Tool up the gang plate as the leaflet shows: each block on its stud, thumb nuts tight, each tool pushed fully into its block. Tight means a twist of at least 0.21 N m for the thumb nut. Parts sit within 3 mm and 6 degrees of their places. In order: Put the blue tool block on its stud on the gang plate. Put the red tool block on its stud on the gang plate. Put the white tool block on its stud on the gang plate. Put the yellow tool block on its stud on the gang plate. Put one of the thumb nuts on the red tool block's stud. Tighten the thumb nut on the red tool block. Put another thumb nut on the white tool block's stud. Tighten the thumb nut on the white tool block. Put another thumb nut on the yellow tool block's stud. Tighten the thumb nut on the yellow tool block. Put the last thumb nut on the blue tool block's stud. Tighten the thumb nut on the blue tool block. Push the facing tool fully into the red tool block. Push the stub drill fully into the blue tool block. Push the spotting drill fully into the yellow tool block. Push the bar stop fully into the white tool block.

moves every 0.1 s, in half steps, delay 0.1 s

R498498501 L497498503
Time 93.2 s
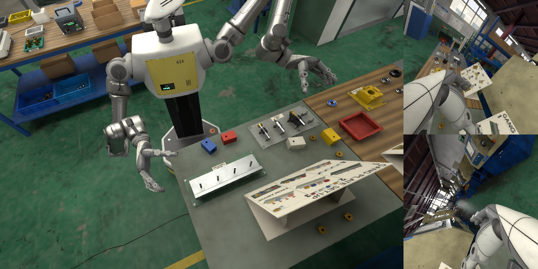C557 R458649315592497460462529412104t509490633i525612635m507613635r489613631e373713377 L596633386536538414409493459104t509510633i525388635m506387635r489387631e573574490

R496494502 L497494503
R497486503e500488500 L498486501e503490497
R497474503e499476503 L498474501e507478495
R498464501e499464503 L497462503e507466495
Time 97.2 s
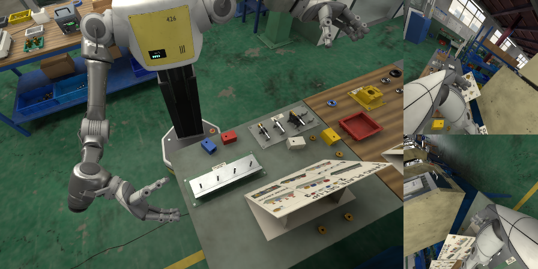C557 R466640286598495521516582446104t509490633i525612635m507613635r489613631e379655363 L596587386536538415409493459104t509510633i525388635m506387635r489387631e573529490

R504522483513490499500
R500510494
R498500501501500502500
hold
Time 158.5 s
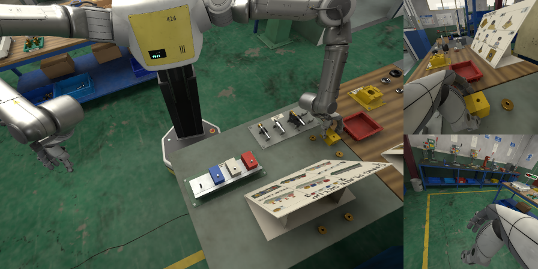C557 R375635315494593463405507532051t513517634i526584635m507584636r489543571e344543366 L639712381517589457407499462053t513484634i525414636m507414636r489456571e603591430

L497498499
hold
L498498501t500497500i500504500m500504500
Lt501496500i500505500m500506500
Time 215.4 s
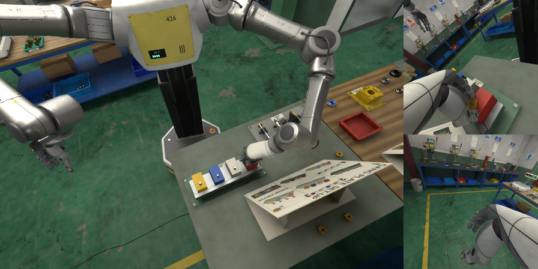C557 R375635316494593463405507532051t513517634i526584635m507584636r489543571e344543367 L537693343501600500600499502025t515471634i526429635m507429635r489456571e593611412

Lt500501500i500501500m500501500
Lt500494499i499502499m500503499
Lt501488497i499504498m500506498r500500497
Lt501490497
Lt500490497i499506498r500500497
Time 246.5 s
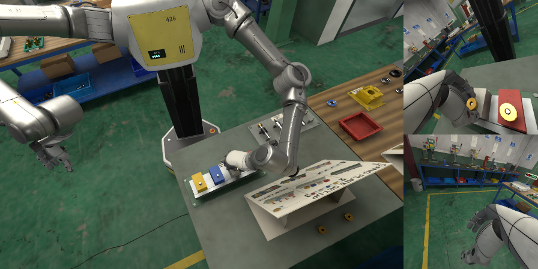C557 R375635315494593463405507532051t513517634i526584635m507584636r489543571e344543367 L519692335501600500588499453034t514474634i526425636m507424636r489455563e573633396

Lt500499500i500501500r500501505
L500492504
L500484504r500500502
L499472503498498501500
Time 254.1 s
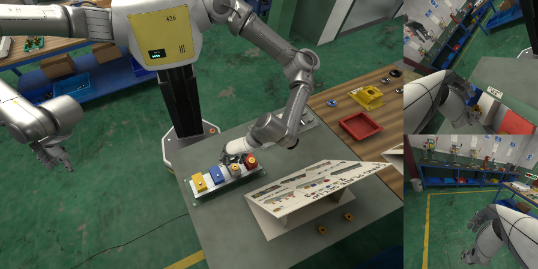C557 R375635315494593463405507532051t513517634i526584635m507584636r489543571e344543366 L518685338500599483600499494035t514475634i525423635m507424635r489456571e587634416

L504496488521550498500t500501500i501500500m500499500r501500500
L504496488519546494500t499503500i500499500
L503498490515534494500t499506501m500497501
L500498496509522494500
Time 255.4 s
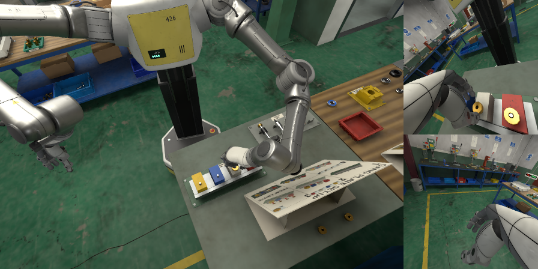C557 R375635315494593463405507532051t513517634i526584635m507584636r489543571e344543367 L519685335500600500588500453036t514476634i525424635m507423635r490456571e575630396

L501524502
L501530502
L502526504
L500518504
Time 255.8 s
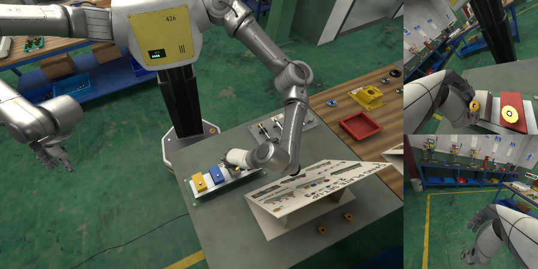C557 R375635315494593463405507532051t513517634i526584635m507584636r489543571e344543367 L519690335500600500588500453036t514476634i525424635m507423635r490456571e574632396

hold
hold
Lt500498500i500501500m500502500
Lt501495500i500504500m500505500
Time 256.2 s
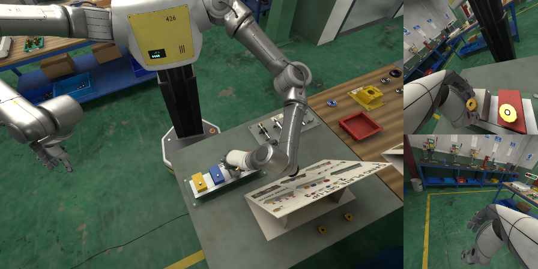C557 R375635316494593463405507532051t513517634i526584635m507584636r489543571e344543367 L519692335500600500588500453035t514475634i525424635m507424635r490456571e573633396

Lm500505500
Lt501496500i500504500m500505500
Lt501497500i500504500m500505500
Lt501497500i500504500m500505500
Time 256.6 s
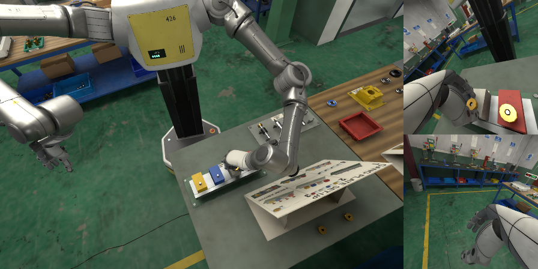C557 R375635315494593463405507532051t513517634i526584635m507584636r489543571e344543367 L519692335500600500588500453025t515470634i525429635m507429636r490456571e573633396

Lt500501500i500504500m500500499
L501500502i500504500m500499499
Li500504500
Lt500496499i500501499m500503499
Lt501490498i499503499m500506499r500500498
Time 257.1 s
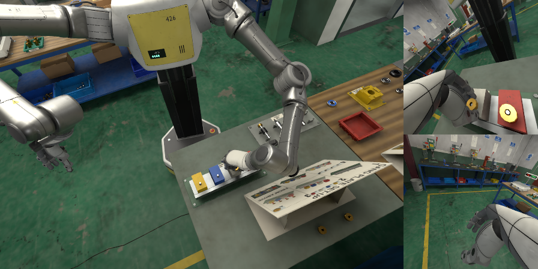C557 R375635316494593463405507532051t513517634i526584635m507584636r489543571e344543366 L519692335500600500588500453024t515471634i526433636m507429635r490456571e573633396

L501498502500504500500t501492499m500505499r500500497
L498498501500524500500t500491499i499504499m500505499r500500497
L497498499500550500500t500490498i499505498m500506498r500500497
L497498499499576498500t501488497i499506498m500507498r500500497
L496498500499596498500t501487496i499507498m500508497r500500497
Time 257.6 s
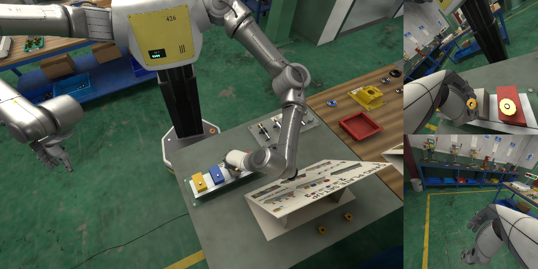C557 R375635316494593463405507532051t513517634i526584635m507584636r489543571e344543366 L519692335500600500579500438022t515469634i525432635m507430635r490456567e570632392

L496498500500604500500t501485496r500500497e439452430
L496498502502604499500t501484496i499508498m499508497r500499497e444432432
L496498502501604497500t501484495i499507498r500499497e449420439
L495498504499604498500t501484495e452426446
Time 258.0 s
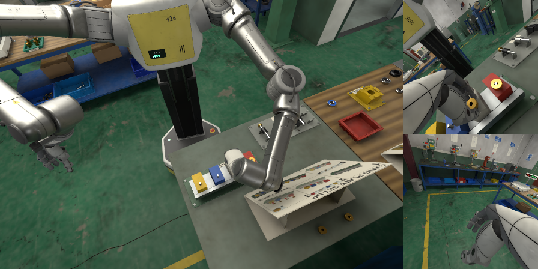C557 R375635315494593463405507532051t513517634i526584635m507584636r489543571e344543366 L519692335499600500519500402021t515469634i526433635m507430635r490456563e560621379

L497498503500604500500t501485495m500508497r499499498
L497498503502604499500t501484496
L496498506501606497500t501485496r500499499
L498498505499606498500t501485496r500499499
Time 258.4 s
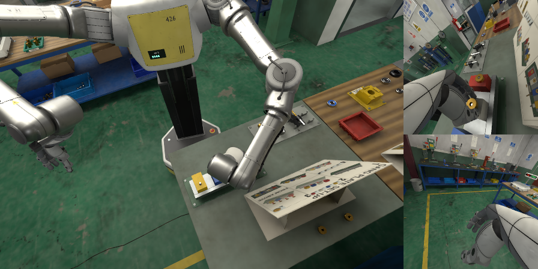C557 R375635315494593463405507532051t513517634i526584635m507584636r489543571e344543367 L519692334499600500446499416021t515469634i526433635m507431635r489455561e553609372

L498498505502604499500t500484496
L499498507502604499500t500484495
L500498506500604500500t500484495
L500498506500604500500t500485496
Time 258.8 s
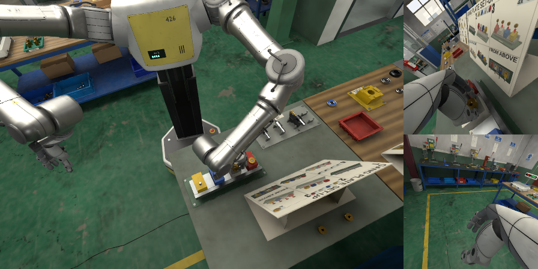C557 R375635315494593463405507532051t513517634i526584635m507584636r489543571e344543367 L518692334500600500403500477021t515469634i526433635m507430635r489454560e553599370

L500498506500604500500t500484496
L502498506500604500500t500485496
L503498507500604500500t500485495
L503498507500604500500t500484495e543452530
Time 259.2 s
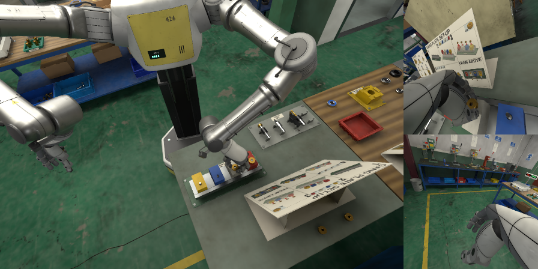C557 R374635315494593463405507532051t513517634i526584635m507584636r489543571e344543367 L518692334500600500414500550021t515469634i526433635m507431635r489454560e559590373

L504498505500604500500t500484495e553462541
L504498505500602500500t500484496
L504498505498586501500t500484495i499506498
L506498504498566501500t500488497i499505499m500506498
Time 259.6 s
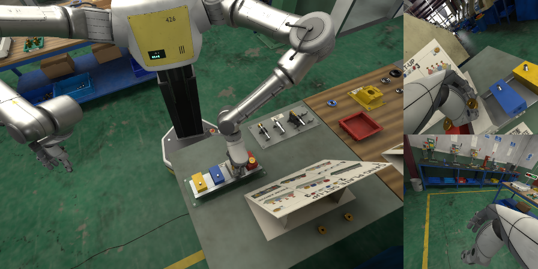C557 R374635316494593463405507532051t513517634i526584635m507584636r489543571e344543367 L518692335501600500472500596021t515469634i526433635m507431635r489454560e570581381

L504498505500540500500t500496499i500502499m500502499
L503498503t500501500i499500500m500499500
Li500499500
Lm500499500
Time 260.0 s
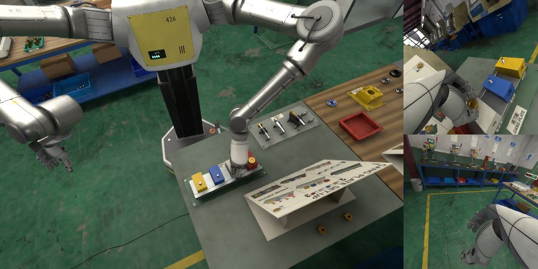C557 R375635315494593463405507532051t513517634i526584635m507584636r489543571e344543367 L518692335501600500504500600023t515470634i526432635m507430635r489454560e573578384

L504496505t500500499i500499500m500499500
L503492503501496502500t500502500i500497500m500497500
L501492502501474502500t499504500i500496500m500497500
L499496503500448500500i500497499m500497500
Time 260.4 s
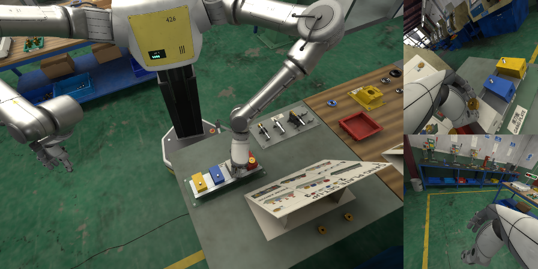C557 R375635315494593463405507532051t513517634i526584635m507584636r489543571e344543367 L519691335500600500500500600028t515472634i526429635m507427635r489454560e573578384

L499500503500424500500t500501500i500498500r500501502e470534469
L499500503500406500500i500498500r500501505
L499500503499398498500r500502508
L497498503499398498500r500502507
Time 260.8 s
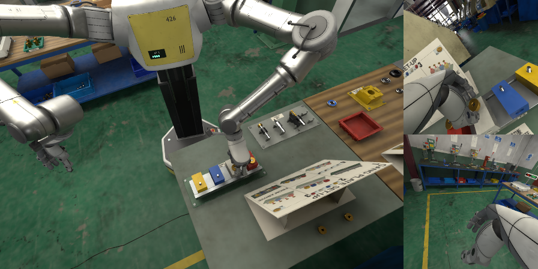C557 R375635315494593463405507532051t513517634i526584635m507584636r489543571e344543367 L519691335499600500453499588032t515474634i526426635m507425635r489455562e569583380

L497498503501396497500i500499500r500501505
L499500503501396497500r500500503
L499500503501398497500r500500502
L500500504500398500500
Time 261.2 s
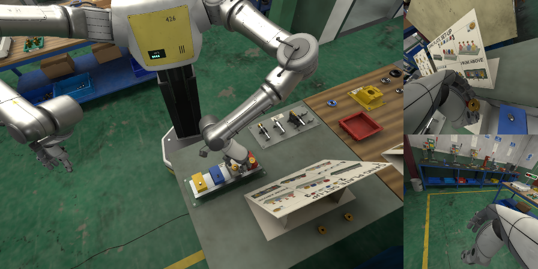C557 R375635315494593463405507532051t513517634i526584635m507584636r489543571e344543367 L519691335500600500405500532033t515474634i526425635m507425635r489456570e559593373

L499500503500396500500
L501500502500396500500r500500501e475540493
L502500504500398500500e477524492
L502498504500398500500
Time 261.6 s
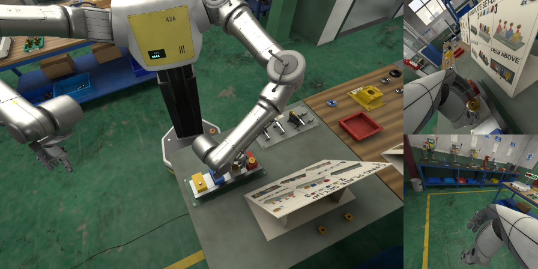C557 R375635315494593463405507532051t513517634i526584635m507584636r489543571e344543367 L518691335500600500410500457033t515474634i526425635m507425635r489456571e553603371

L501498502500398500500
L503500501501398502500
L503500503499398503500
L503500503498398501500
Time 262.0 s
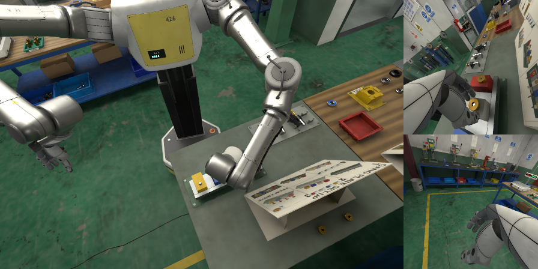C557 R375635315494593463405507532051t513517634i526584635m507584636r489543571e344543367 L518691335501600500473501404033t515474634i526425635m507425635r489456572e555611373

L502500504498398501500
L502500504499398503500
L502498504499398503500
L503498503498396501500
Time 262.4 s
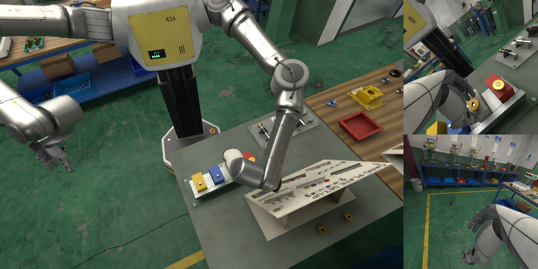C557 R375635315494593463405507532051t513517634i526584635m507584636r489543571e344543367 L518691335501600500537500407033t515474634i526425635m507425635r489456572e562616379

L503498503498396501500
L502498504497400503500
L501498502497414503500
L501498502497434503500t500499500i500501500m500502500
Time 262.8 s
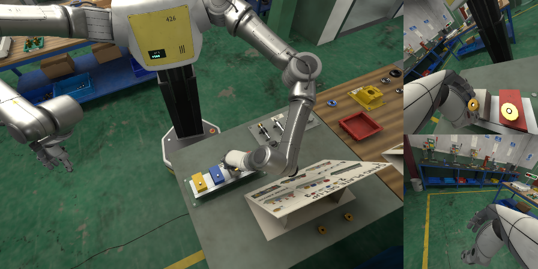C557 R375635315494593463405507532051t513517634i526584635m507584636r489543571e344543367 L518691335501600501591499458033t515474634i526425635m507425635r489456572e577619393

L499502503496462502500t501496500i500504500m500505500
L499504503
L499504503t501496500i500504500m500505500
Lt500502500i500504500m500505500
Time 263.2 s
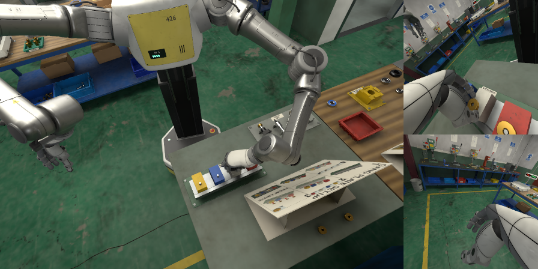C557 R375635316494593463405507532051t513517634i526584635m507584636r489543571e344543367 L519692335501600500599499488026t515471634i526428635m507429635r489456572e583620400

Li500504500m499500500
Li500505500m500500499
Li500502500
Lt500494499i499502499m500505499r500500499
Lt501487497i498505498m500508498r500500497
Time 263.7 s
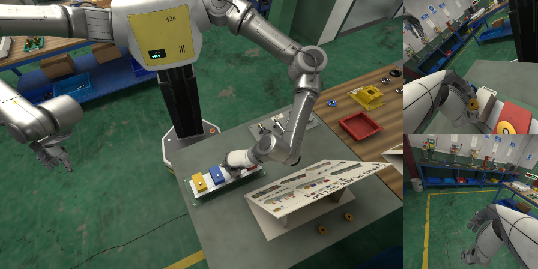C557 R375635316494593463405507532051t513517634i526584635m507584636r489543571e344543367 L518692335500600500599500488025t515472634i526432636m507430635r489456571e583620400

Lt501483496i498508497m499510497
L501498502500506500500t501485496r500500497
L501498502500528500500t501485496r500500497
L500498500500552500500t501485496r500500497
L500498500500578500500t501485496m500509496r500500497
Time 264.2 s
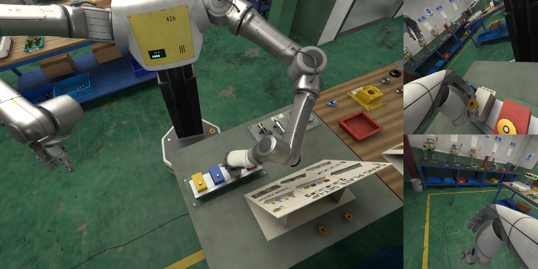C557 R375635316494593463405507532051t513517634i526584635m507584636r489543571e344543367 L519692335500600500597500475022t515470633i525432635m506432635r489456567e579621396

L498498501499596498500t500485496r500499497
L499500503501602497500t500486496r500499497
L499498503501602497500t500485496i499508498m500509497r500499497
L499498503501604497500t500485496r500499497
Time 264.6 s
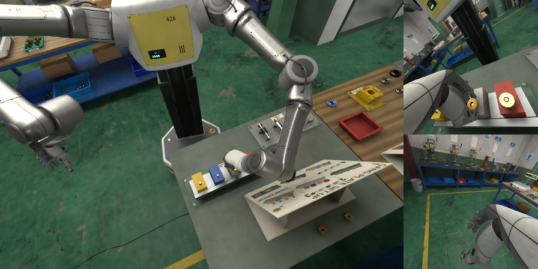C557 R375635315494593463405507532051t513517634i526584635m507584636r489543571e344543366 L519692335499600500559500419022t515470634i525432635m506432635r489455563e566618382

L499498503501604497500t500485496
L499498503501604497500t500485496r500499499
L499498503499604498500t500485496r500499499
L499498503499604498500t500485496
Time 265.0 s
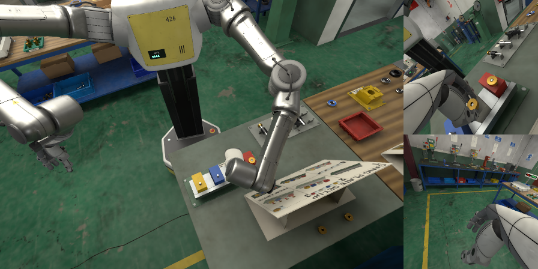C557 R375635315494593463405507532051t513517634i526584635m507584636r489543571e344543367 L519692335499600500487500401022t515470634i526433635m507432635r489454561e555612374

L499498503501604497500t500485496
L499498503501604497500t500485496
L499498503499604498500t500485496
L499498503500604500500t499485496
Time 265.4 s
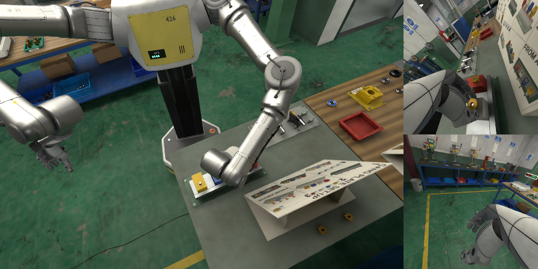C557 R375635315494593463405507532051t513517634i526584635m507584636r489543571e344543367 L519692335500600500422500437022t515470634i526433635m507432635r489454560e552603370

L500498504500604500500t499485496
L500498504500604500500t499485496
L500498504500604500500t499485496
L500500504500604500500t499485496
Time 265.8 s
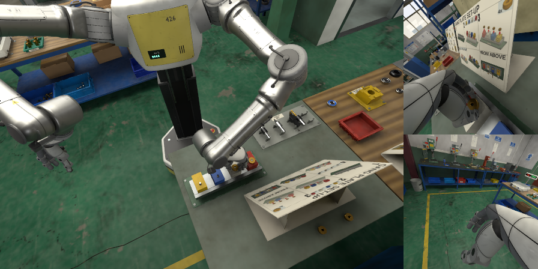C557 R375635315494593463405507532051t513517634i526584635m507584636r489543571e344543367 L519692335500600500400500508022t515470634i526433635m507432635r489454560e556594371

L500500504500604500500t499484496i499507498
L500498504500604500500t499485496
L502498504498604501500t499485496
L502500504499604503500t499485496
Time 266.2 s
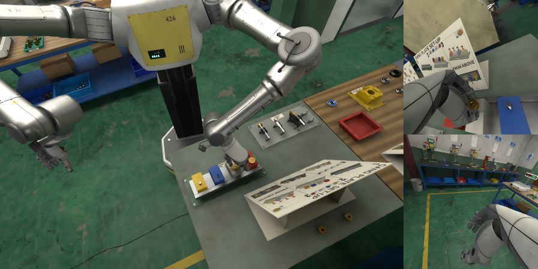C557 R375635316494593463405507532051t513517634i526584635m507584636r489543571e344543367 L518692334501600500426500568022t515470634i526433635m507432635r489454560e562587374

L502500506501600502500t499484496e540458535
L500498506500586500500t499484496
L500498504498566501500t499489498i499505499m500506498
L502500504499536503500t500497499i500502499m500502499
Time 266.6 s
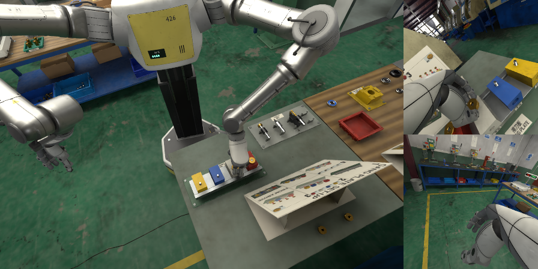C557 R375635316494593463405507532051t513517634i526584635m507584636r489543571e344543367 L518692335501600500488500599022t515470634i526433635m507432635r489454560e570578381

L502498504501512502500t500501500i500499500m500499500
hold
Lt500501500i500499500m500499500
L500494504m500499500
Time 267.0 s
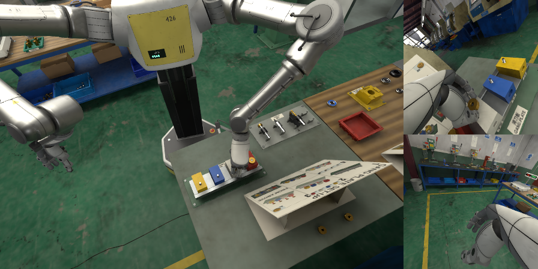C557 R375635315494593463405507532051t513517634i526584635m507584636r489543571e344543367 L518692335501600500504500600025t515472634i526431635m507431636r489454560e572576383

L500492504500494500500t500503500i500497500m500497500
L502494504500472500500i500496500m500496500
L499498503498448501500t500502500m500497500
L499498503498422501500t500499500i500497500m500497500r500502504e471536471
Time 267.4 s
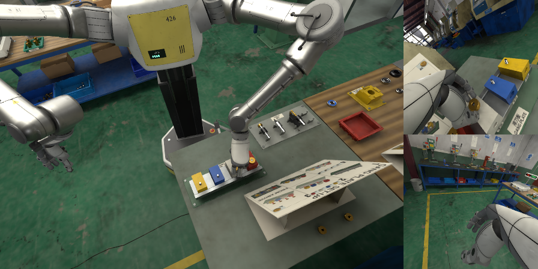C557 R375635316494593463405507532051t513517634i526584635m507584636r489543571e344543367 L519691335500600500490500599031t514475634i526428635m507427636r489454560e571578382

L499500503500406500500t500499500r500503507
L498500501500398500500r500503507
L499500503502396499500r500501506
L499498503501396497500r500500505
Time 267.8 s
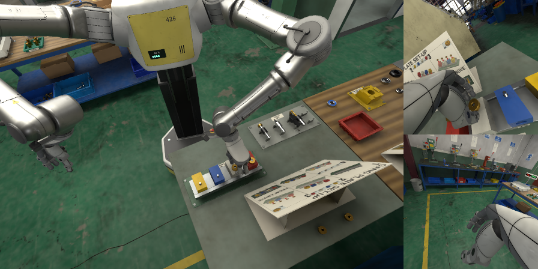C557 R375635315494593463405507532051t513517634i526584635m507584636r489543571e344543367 L519691335499600500436500577032t515474634i526426635m507425636r489457566e565585377

L499498503501396497500e449548469
L499500503500396500500
L501500502500398500500
L502500504502398499500
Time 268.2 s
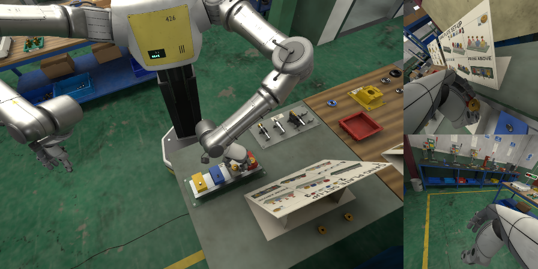C557 R375635315494593463405507532051t513517634i526584635m507584636r489543571e344543366 L518691335500600500401500511032t515474634i526425635m507425636r489457571e556594371

L501500502500398500500
L501500502500398500500
L502500504500398500500e488528498
L502500504500398500500
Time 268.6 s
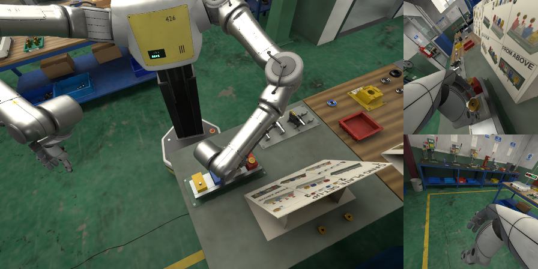C557 R375635315494593463405507532051t513517634i526584635m507584636r489543571e344543367 L518691335500600500420500439032t515474634i526425635m507425636r489457571e552604370

L503498501498398501500
L503500503498400501500
L503500503499400503500
L503500503499398503500
